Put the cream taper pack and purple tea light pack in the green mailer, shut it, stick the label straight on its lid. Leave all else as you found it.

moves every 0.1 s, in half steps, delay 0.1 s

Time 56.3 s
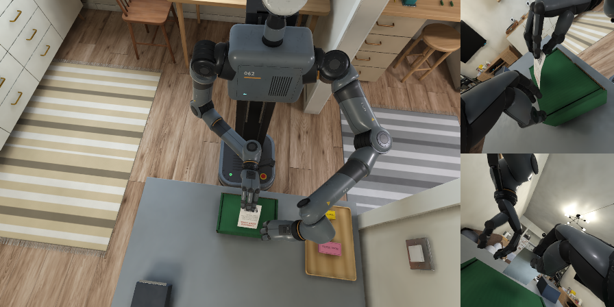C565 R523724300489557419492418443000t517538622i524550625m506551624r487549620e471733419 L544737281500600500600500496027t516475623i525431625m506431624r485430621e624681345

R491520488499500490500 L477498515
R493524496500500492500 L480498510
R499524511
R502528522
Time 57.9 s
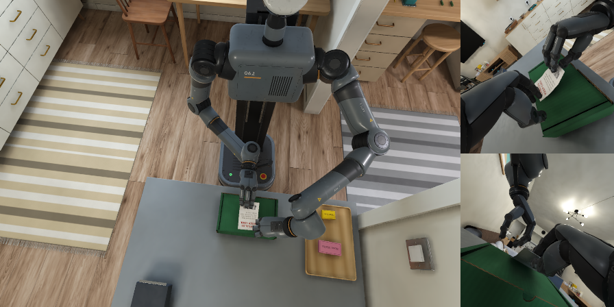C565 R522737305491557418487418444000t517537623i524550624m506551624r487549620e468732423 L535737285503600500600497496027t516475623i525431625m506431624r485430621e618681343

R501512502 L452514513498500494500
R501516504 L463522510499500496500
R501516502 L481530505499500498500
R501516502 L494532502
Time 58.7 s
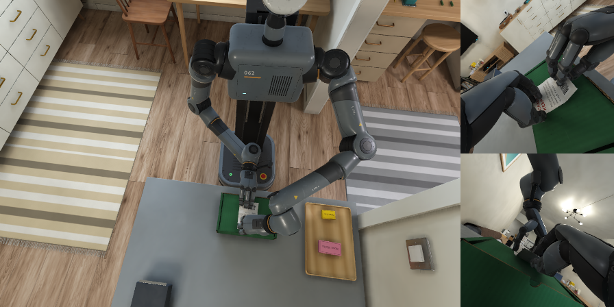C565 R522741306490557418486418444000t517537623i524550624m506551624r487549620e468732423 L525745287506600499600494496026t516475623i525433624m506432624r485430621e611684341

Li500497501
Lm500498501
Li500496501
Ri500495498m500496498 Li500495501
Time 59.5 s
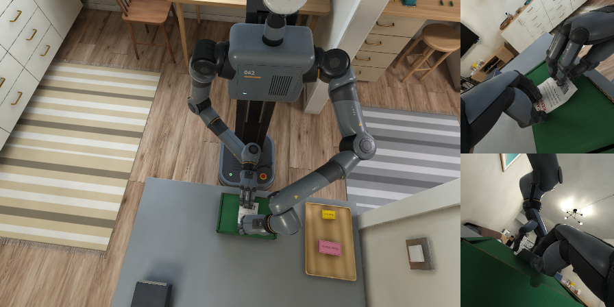C565 R522741306490557418487418444000t517537623i524550624m506551624r487549620e468732423 L525745287505600499600494496027t516475623i525433624m506432624r485430621e612684341

hold
R499500498t501504499i500498499m500498499 Li501494501
Rt501500500i500499500m500499500 Li501493501
Rt500499500i500501500m500501500r500501500
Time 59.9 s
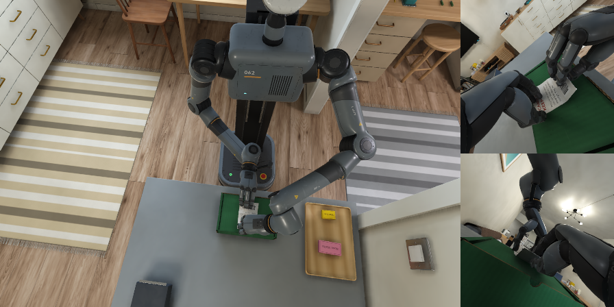C565 R522741306490557418487418444000t517537623i524550624m506551624r487549620e468732423 L525745287505600499600495496027t516475623i525433624m506431624r485430621e612684342

R500502500t500498500i500502500m500502500r500502500 Lm500497502
R500500500t500498500i500503500m500503500r500503500 Li501492502
R500500500t500497500i500503500m500503500r500504500
Rt500493500i501509500m500509500r499510501
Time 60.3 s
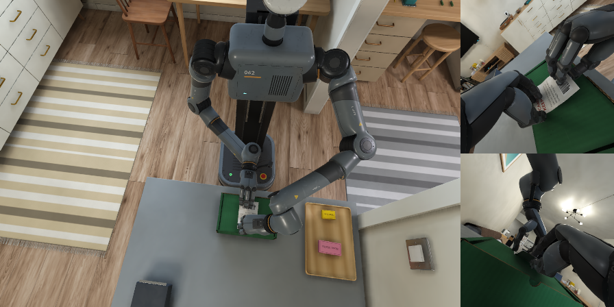C565 R522741306490557418487418444002t517535623i524552624m506553625r487551620e468732423 L525745287505600499600494496027t516475623i525432625m506431624r485430621e612684342

Rt500492500i501509500
R500500500t500493500r499508501 Li501491501
R501500502t500495500 Lm500496502
R501500504i500501501
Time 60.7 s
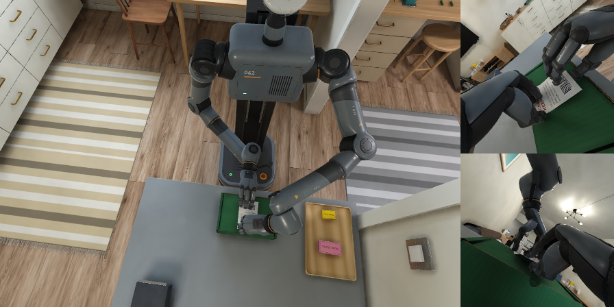C565 R522741306489557418486418444018t517527623i525561624m506562624r486561621e468732423 L525745287505600499600495496027t516475623i525432625m506431625r485430621e612684342

Li501491501
hold
R501500504t499498501
R501500504t499499501
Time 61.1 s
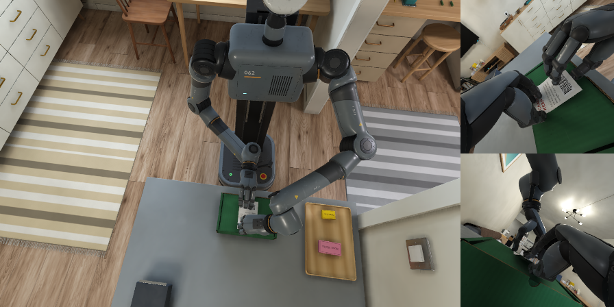C565 R522741307489557418486418445019t517526623i525562625m506562625r486562621e468732423 L525745287505600499600495496028t516475623i526430625m506431625r485430621e612684342

R501500504
Rt499500500
R501500502
Rt500503500
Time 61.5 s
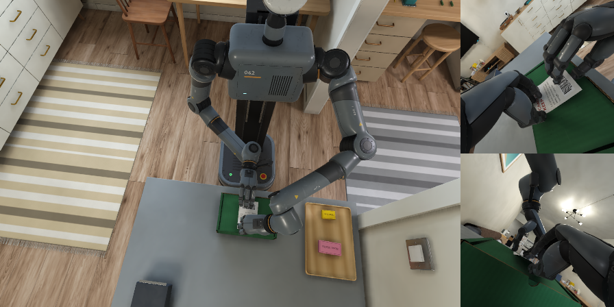C565 R523740308490557418486418445019t516526624i525562625m506562625r486562621e468732424 L525745287505600499600495496028t516475623i526430625m506431625r485430621e612684342

R499502498t501504500 Li501494501
R499502498t501505500
Lm500496501
hold
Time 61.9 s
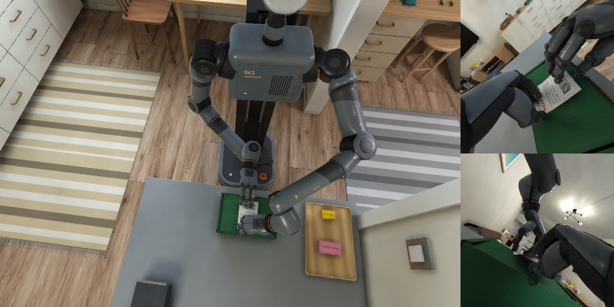C565 R523740308490557418486418444015t517530624i525562625m506562625r486562621e468732424 L525745287505600499600495496028t516475623i526430625m506431625r485430621e612684342

hold
Li500495502m500496502
hold
hold
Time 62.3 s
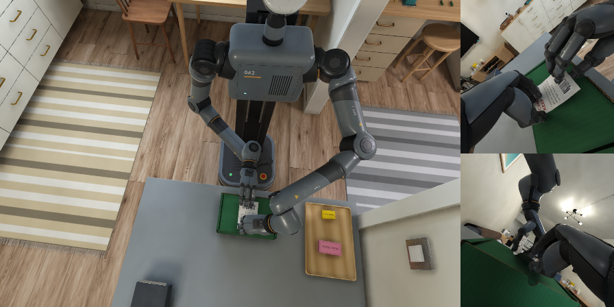C565 R523740308490557418487418444014t517531624i525562625m506562625r486562621e468732424 L525745287505600499600495496029t516475623i526430625m506430625r485430621e612684342

hold
R502502514t500498500i500503500m500503500r500502500 L502504499t500502500i501493501m500494501r500499500e501492496
R500502531t500492500i501508500m500508500r499508500 L500492500501500498500e503486495
R484494533 L480490501501500502500
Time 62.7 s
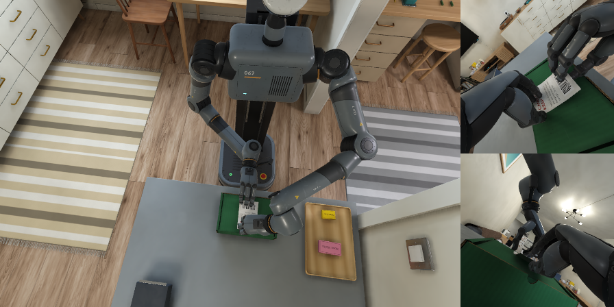C565 R523741311490557419487418444019t517529624i525565625m506565624r486565621e467732427 L525744287506600500600494496035t516477623i526425626m506426626r485430621e612683341

R467484530 L464496506500500508500i500502499m500501499r500499500
R449480524 L473512507i500505499m500504499
R434476518 L491522506
R430474511 L501518502i500503499
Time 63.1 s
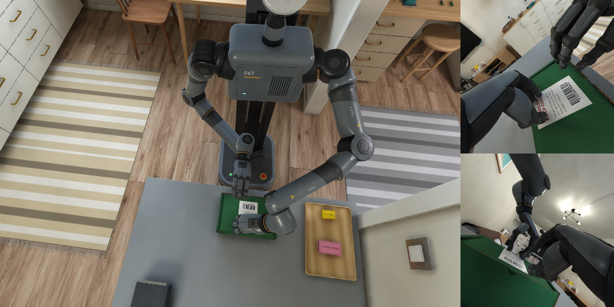C565 R512736317490557419486418444029t517524624i526570625m506570625r485570621e459728434 L520745288502600500600498496032t516477623i526428625m506429625r485429621e610685341

R429474505 L504512501
R428476493 L504502501
R429480482 L505490505
R431482475 L506490531
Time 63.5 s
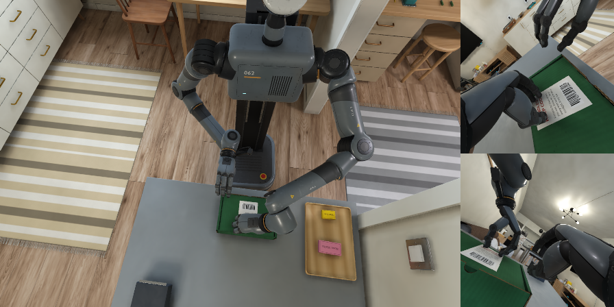C565 R496731316490557419486418444030t517523624i526570625m506570625r485570621e448722438 L520744289502600500600498496032t516477623i526429625m506429625r485429621e610685341

R433482475 L509496556
R442482478 L507512548
R456486483 L504522522
R474494488 L501518504
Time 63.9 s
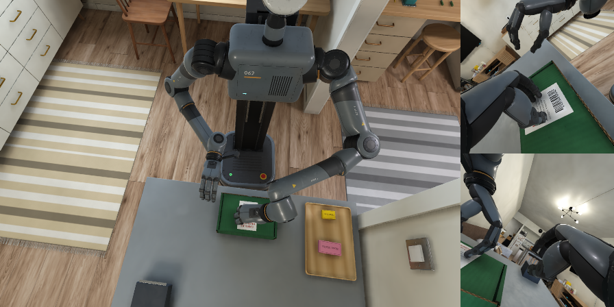C565 R484727311490557419487418444030t517523624i526570625m506570625r485570621e442718438 L521745297502600499600498496031t516477623i526430624m506430624r485429621e616686344

L500512500
L502502499
L504490505i500499501
L505490532
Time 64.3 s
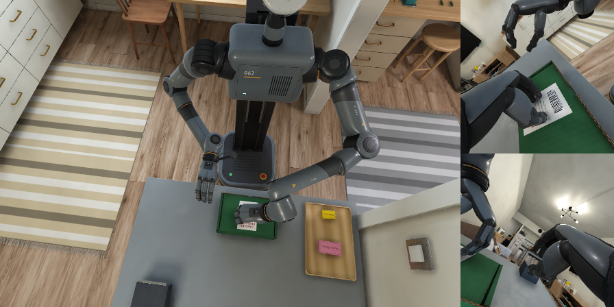C565 R483728310489557419486418444030t517523624i526570625m506570625r485570621e442718438 L522745298502600500600498496032t516478623i526429625m506429625r485429621e617686344

L506498554e535496513
L506512544
L503520518
L501518502
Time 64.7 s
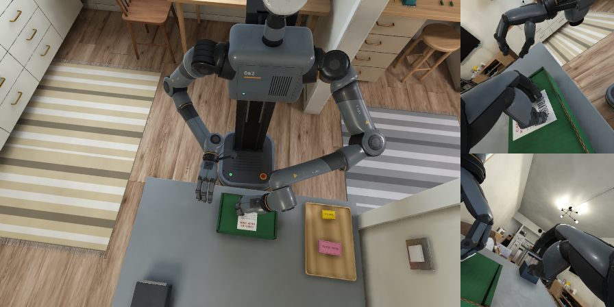C565 R483727311489557419486418444030t517523624i526570625m506570625r485570621e442718438 L522745306502600499600498496031t516478623i526430625m506430625r485429621e622686346

Li500499500m500499500
hold
Li500498500
Lm500498501
Lt501500500i500498500
Lm500498501
hold
Li500498501m500497501
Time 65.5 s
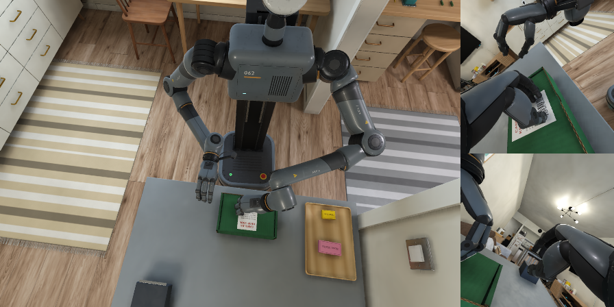C565 R483727311489557419486418444030t517523624i526570625m506570625r485570621e442718438 L522745306501600499600498496031t517477624i526430625m506429624r485429621e622686346

Lt501500501
Li500497501
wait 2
R489496491t500498500i500502500m500502500r500502500 L502490501t501503500i500495500m500495501r500498500
R479490485t500493500i501508500m500508500r499507500 L510462499502498499500t501510500i501488500m500488501r499492500
R474488482t500492500m500508500r499508500 L534442489500490500500t500514500i501486500m500486500r499488500
R475488484 L564442483500482500500i501491500m500491500r499489500
